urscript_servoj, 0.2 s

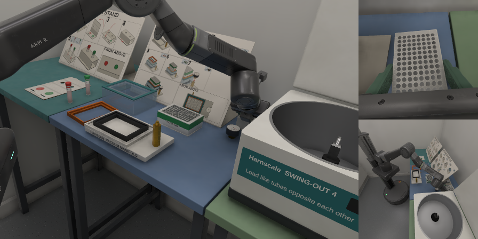R joints -6 74 38 48 35 113, 883 145 858, 56 49 -67, 66 -75 0, 82. Torso joints 489. Base. Camera 368 -595 1281, 29 84 -47, 96 -28 9
servoj([-0.1129, 1.2918, 0.6650, 0.8328, 0.6163, 1.9686])
rq_move(64)
set_torso([0.489])
set_base([0.000, 0.000, 0.0000])

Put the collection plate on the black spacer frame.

servoj([-0.1138, 1.2696, 0.6723, 0.8180, 0.6256, 1.9875])
rq_move(85)
set_base([0.000, 0.000, -0.0002])
